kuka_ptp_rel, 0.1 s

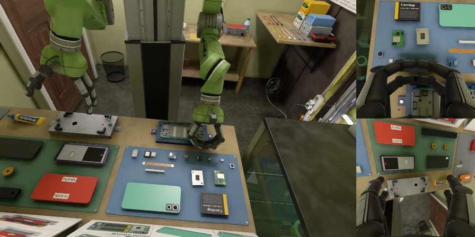R joints -1 -63 95 84 101 146 -146, 355 -276 202, 6 -33 -94, -19 -93 31, 126, tips 18 -74 147, 18 74 147, -18 74 147, -18 -74 147. L joints -11 -53 66 80 21 -76 111, 442 125 40, 47 -9 -88, -20 -98 0, 0, tips 18 7 130, 18 -7 130, -18 -10 131, -18 10 131. Torso joints 773. Base. Camera 797 -47 550, -69 15 -71, 14 99 7

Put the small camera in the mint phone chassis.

L: PTP_REL {A1 -1.51, A2 -1.88, A3 -0.30, A4 1.48, A5 -1.10, A6 0.81, A7 1.43}
